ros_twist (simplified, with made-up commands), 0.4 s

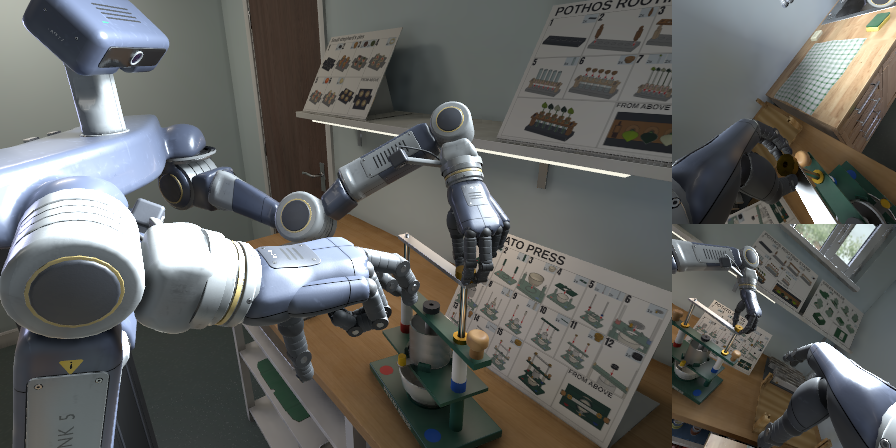R 381 -349 439, 36 24 -90, 84 34 43, 96, tips 15 -12 123, 24 105 124, 7 106 126, -10 40 66, -21 39 60. L 582 -95 351, 0 1 -100, -8 100 1, 24, tips 15 -28 124, 24 -67 125, 6 -67 125, -10 -41 57, -21 -40 52. Base. Camera 358 -678 675, 4 93 -37, 100 -6 -6

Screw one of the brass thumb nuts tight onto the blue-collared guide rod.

right_twist: {linear: {x: -0.001, y: -0.001, z: 0.000}, angular: {x: 0.00, y: 0.00, z: 0.00}}
right_gripper: {position: 0.096}
right_thumb: {thumb_x: 0.000, thumb_y: 0.000, thumb_z: 0.000}
right_index: {index_x: 0.000, index_y: 0.000, index_z: 0.000}
right_middle: {middle_x: 0.000, middle_y: 0.000, middle_z: 0.000}
right_ring: {ring_x: 0.000, ring_y: 0.000, ring_z: 0.000}
right_little: {little_x: 0.000, little_y: 0.000, little_z: 0.000}
left_twist: {linear: {x: -0.002, y: -0.001, z: -0.001}, angular: {x: 0.00, y: 0.00, z: 0.06}}
left_gripper: {position: 0.010}
left_thumb: {thumb_x: 0.001, thumb_y: 0.005, thumb_z: 0.001}
left_index: {index_x: 0.001, index_y: -0.003, index_z: -0.001}
left_middle: {middle_x: 0.000, middle_y: 0.000, middle_z: 0.000}
left_ring: {ring_x: 0.001, ring_y: -0.004, ring_z: -0.001}
left_little: {little_x: -0.001, little_y: -0.002, little_z: -0.003}
cmd_vel: {linear: {x: 0.000, y: 0.000}, angular: {z: 0.000}}
